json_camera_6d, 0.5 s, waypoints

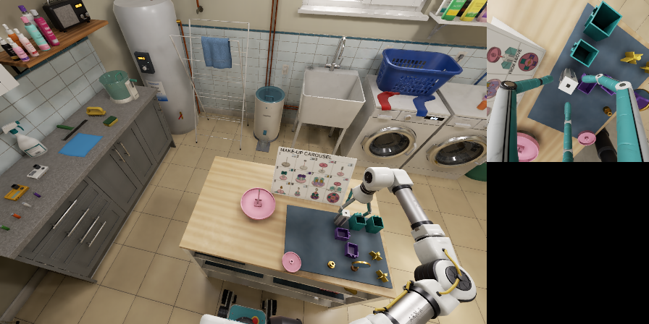R 524 242 1022, 1 63 78, -18 77 -62, 70, tips 0 -41 200, 35 20 200, -36 21 199. Base. Camera 1110, -1 -63 -78
{"arm": {"position": [0.524, 0.242, 1.022], "rotation": [0.983, 0.136, -0.122, -0.182, 0.767, -0.615], "gripper": 0.070, "thumb": [0.000, -0.041, 0.200], "index": [0.035, 0.020, 0.200], "middle": [-0.036, 0.021, 0.199]}, "base": [0.000, 0.000, 0.000]}

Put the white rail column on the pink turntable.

{"arm": {"position": [0.523, 0.260, 1.045], "rotation": [0.981, 0.143, -0.129, -0.192, 0.766, -0.613], "gripper": 0.070, "thumb": [0.000, -0.042, 0.200], "index": [0.036, 0.021, 0.200], "middle": [-0.036, 0.021, 0.199]}, "base": [0.000, 0.001, 0.001]}
